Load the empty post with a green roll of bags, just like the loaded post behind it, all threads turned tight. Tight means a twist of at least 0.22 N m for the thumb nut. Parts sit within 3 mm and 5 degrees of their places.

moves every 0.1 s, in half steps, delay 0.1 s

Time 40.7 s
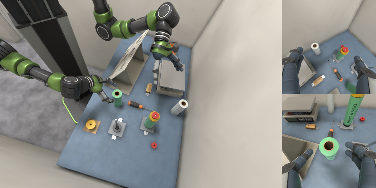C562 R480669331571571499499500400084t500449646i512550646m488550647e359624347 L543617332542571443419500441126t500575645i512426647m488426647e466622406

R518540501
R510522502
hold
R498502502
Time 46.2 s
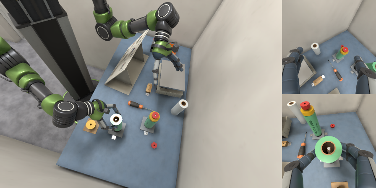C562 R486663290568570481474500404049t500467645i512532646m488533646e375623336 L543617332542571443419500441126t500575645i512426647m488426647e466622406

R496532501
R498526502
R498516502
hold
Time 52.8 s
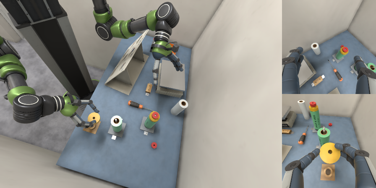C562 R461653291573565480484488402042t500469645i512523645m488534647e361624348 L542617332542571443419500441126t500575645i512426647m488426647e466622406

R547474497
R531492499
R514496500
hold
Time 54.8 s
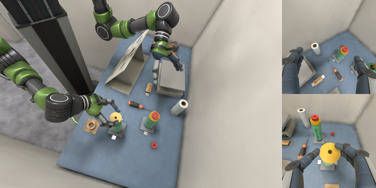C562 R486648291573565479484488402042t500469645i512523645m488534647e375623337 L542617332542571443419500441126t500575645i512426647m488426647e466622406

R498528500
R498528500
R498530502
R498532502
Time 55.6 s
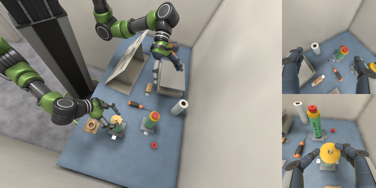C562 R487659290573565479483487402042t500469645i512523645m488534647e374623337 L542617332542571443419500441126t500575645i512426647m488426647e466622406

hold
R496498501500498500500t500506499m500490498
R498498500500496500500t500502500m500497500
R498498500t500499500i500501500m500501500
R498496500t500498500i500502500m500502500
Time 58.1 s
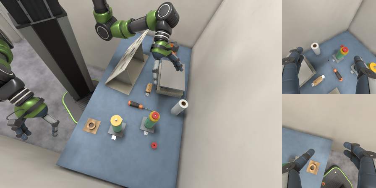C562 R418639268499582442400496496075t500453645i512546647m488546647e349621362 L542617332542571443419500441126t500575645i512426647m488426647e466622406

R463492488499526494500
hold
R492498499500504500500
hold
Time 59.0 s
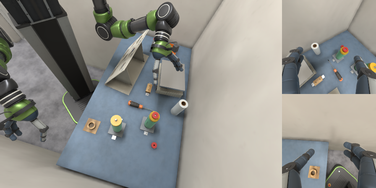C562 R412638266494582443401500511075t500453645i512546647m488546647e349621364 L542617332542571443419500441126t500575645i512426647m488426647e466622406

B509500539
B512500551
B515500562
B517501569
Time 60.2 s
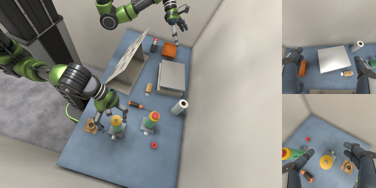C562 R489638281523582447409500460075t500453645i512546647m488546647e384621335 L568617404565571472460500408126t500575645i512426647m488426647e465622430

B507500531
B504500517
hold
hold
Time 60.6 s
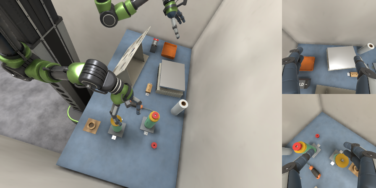C562 R501638289528582450413500451075t500453645i512546647m488546647e392621332 L569617419567571478469500405126t500575645i512426647m488426647e464622434

hold
hold
hold
hold
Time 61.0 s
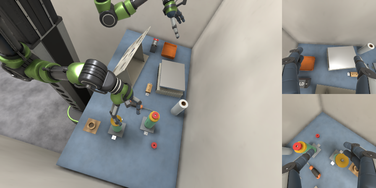C562 R501638288528582450413500451075t500453645i512546647m488546647e392621332 L568617418567571478469500405126t500575645i512426647m488426647e464622434

R518512491505500505500t500505500i500495500m500492499
R536526477513502510500m500490499
R563540461522502518500t500505500i500495500m500495500
R581548450529502523500t500505500i500495500m500496500
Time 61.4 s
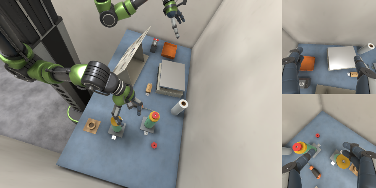C562 R503639287526584452413499451067t500457645i512542647m488540646e396622331 L569617419567571478469500405126t500575645i512426647m488426647e464622434

R596554440534502526500t500505500i500495500
R603560435538502526500t500503500i500498500m500497500
R603566435539502524500t500506499i500495499m500494499
R599574438537500520500t500502500i500498500m500499500
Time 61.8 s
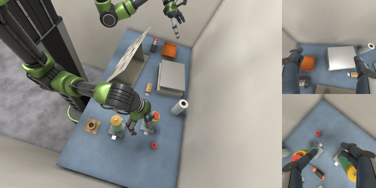C562 R516648280515592465412496452059t500462645i512538647m488537646e421624322 L569617418567571478469500405126t500575645i512426647m488426647e464622434

R591586447536500516500t500500501i500499500m500501500
R582598456533500511500t500498501
R570610466527500508500t500499500
R557618474522502503500
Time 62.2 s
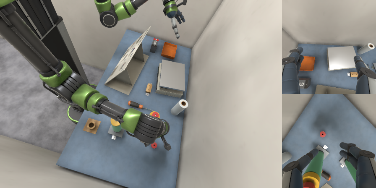C562 R534663269502599488413496451055t500463646i512536646m488535646e443618309 L569617418567571478469500405126t500575645i512426647m488426647e464622434

R539614484516502502500
R524604492
R512584498504500499500
R504564501
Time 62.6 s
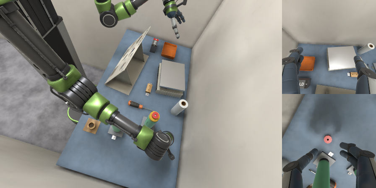C562 R542680266499600499412499452056t500463645i512536646m488535646e454612302 L569617418567571478469500405126t500575645i512426647m488426647e464622434

R500538502
hold
hold
hold
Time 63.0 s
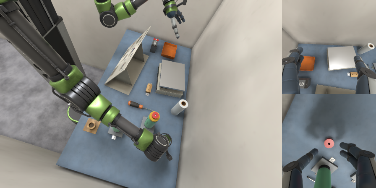C562 R543690266500600500413500452056t500463645i512536646m488535646e456611300 L569617418567571478469500405126t500575645i512426647m488426647e463622434

hold
hold
R498516500t500504500i500496500m500496500
R498534500t500503500i500498500m500498500
R498550500t500506499i500495500m500496500
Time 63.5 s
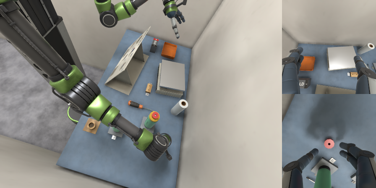C562 R544692266500600500413500451052t500465645i512534646m488534646e457611300 L569617418567571478469500405126t500575645i512426647m488426647e464622434

R498554500t500501500i500499500m500499500
R500548500t500504500i500496500m500496500
R498538502t500500501i500499500m500499500
R498522502t500503500i500497500m500498500
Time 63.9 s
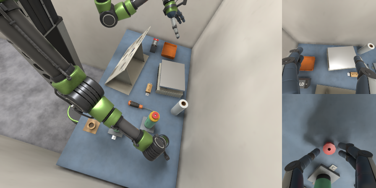C562 R544701266500600500413500451045t500469645i512531647m488531646e460608298 L569617418567571478469500405126t500575645i512426647m488426647e464622434

Rt500499500i500501500m500500501
Ri500501500
Ri500501500
hold
Rm500500499
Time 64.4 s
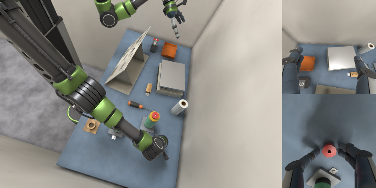C562 R543703266500600500413500451046t500468645i512531647m488531647e462606296 L569617418567571478469500405126t500575645i512426647m488426647e464622434

hold
hold
R498496502
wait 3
Rt500504500i500496500m500496500
Rt500512500i500488500m500489500
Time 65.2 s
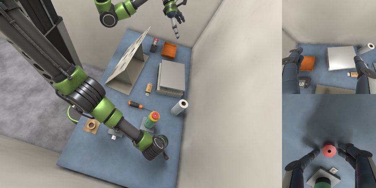C562 R544703266500600500413500452046t500468645i512531647m488531646e462606297 L569617418567571478469500405126t500575645i512426647m488426647e464622434

Rt500512500i500488500m500489500
Rt500502500i500498500m500499500
Rt500505498i500495498m500496499
Rt500511496i500491497m500492498
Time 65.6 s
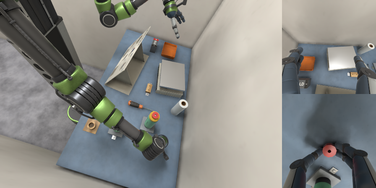C562 R544703266500600500413500451029t500477646i512523647m488522646e462606297 L569617418567571478469500405126t500575645i512426647m488426647e464622434

R498496502t500514495i500488497m500490497
R498480502
R496460501t500513495i500487496m500490497
R494432501t500513496
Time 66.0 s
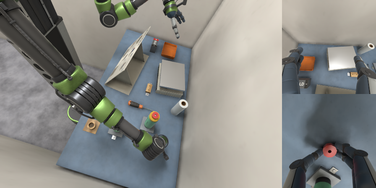C562 R544702266500600500413500452026t500479644i512523647m488521646e462607297 L569617418567571478469500405126t500575645i512426647m488426647e464622434

R485410504
R474386508498502502500
R459372514498504502500
R444366520498506502500
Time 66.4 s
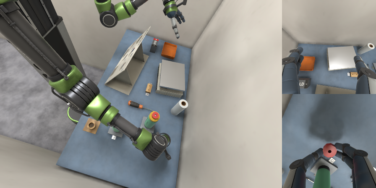C562 R542689266500600500412500452026t500479644i512522646m488521646e454612301 L569617418567571478469500405126t500575645i512426647m488426647e464622434

R433366526500506502500
R422372534500506502500
R414380543
R407390552502504502500
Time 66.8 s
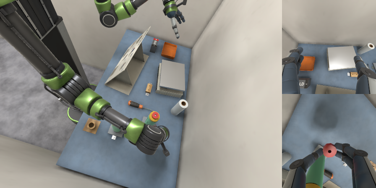C562 R532667270500600498411499454026t500479644i512522646m488521646e443618308 L569617418567571478469500405126t500575645i512426647m488426647e464622434

R401400562
R394412569502500500500
R389426574502496500500
R385440577502494500500
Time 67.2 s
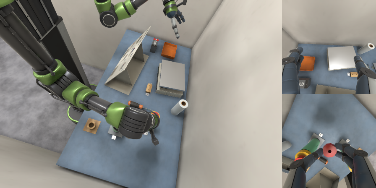C562 R517650280500600499410499456026t500479644i512522646m488521646e431622315 L569617418567571478469500405126t500575645i512426647m488426647e464622434

R383454577504492501500
R389476566
R400496547502494500500
R424516523
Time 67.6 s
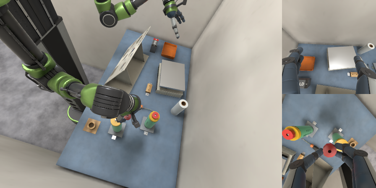C562 R500642291500600499412500453026t500479644i512522646m488521646e416624324 L569617418567571478469500405126t500575645i512426647m488426647e464622434

R451526503
R475522494
hold
R496504497
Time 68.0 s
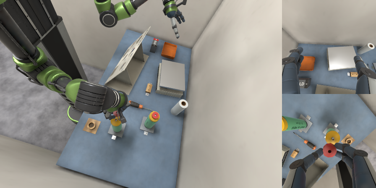C562 R488644294500600500413500451026t500479644i512522646m488521646e407623330 L569617419567571478469500405126t500575645i512426647m488426647e464622434

hold
hold
hold
R496500489500500502500
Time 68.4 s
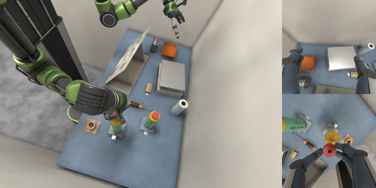C562 R488645294500600500413500451026t500479644i512522646m488521646e407623330 L569617418567571478469500405126t500575645i512426647m488426647e464622434

R495502477
R496506475
R495510481500500502500
R495512491499500504500
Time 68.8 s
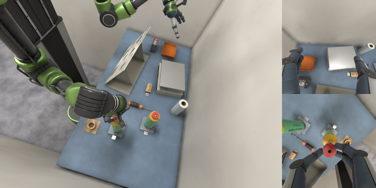C562 R487645291499600500413499451026t500479644i512522646m488521646e408624330 L569617418567571478469500405126t500575645i512426647m488426647e464622434

R497514495
R498514498
R498516500
R498516500
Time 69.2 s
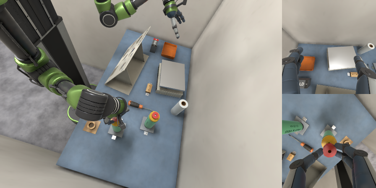C562 R487648290498600500413498451026t500479644i512522646m488521646e409624329 L569617418567571478469500405126t500575645i512426647m488426647e464622434

R496516499
R498514500
R498514500
R498514500
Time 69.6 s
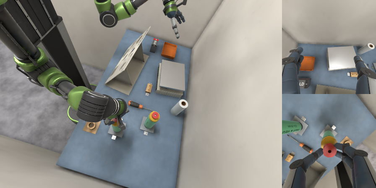C562 R487651290497600500413498451026t500479644i512522646m488521646e408624330 L569617418567571478469500405126t500575645i512426647m488426647e464622434

R498516502
R498516502
R498514500500504500500
R498510500500524500500
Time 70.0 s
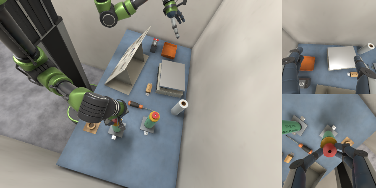C562 R487653290497600499413497451026t500479644i512522646m488521646e407623331 L569617418567571478469500405126t500575645i512426647m488426647e464622434

R498504500500546500500
R498500500500562500500
R498500500500570500500
R498500500500572500500
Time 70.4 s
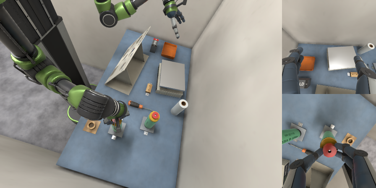C562 R487654290497600500403497475026t500479645i512522646m488520646e405623332 L569617418567571478469500405126t500575645i512426647m488426647e464622434

R498500500498570498500
R498500500498550498500
hold
hold
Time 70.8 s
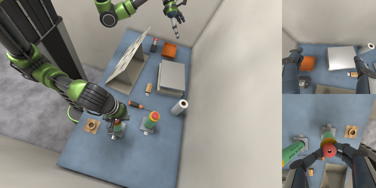C562 R487654290498600501401497510026t500479645i512522646m488520646e400622334 L569617418567571478469500405126t500575645i512426647m488426647e464622434

R498500500500502500500
hold
hold
R482498499498498498500t500506498i500493498m500495498
R466496497497494493500t500499500i500499500m500499500
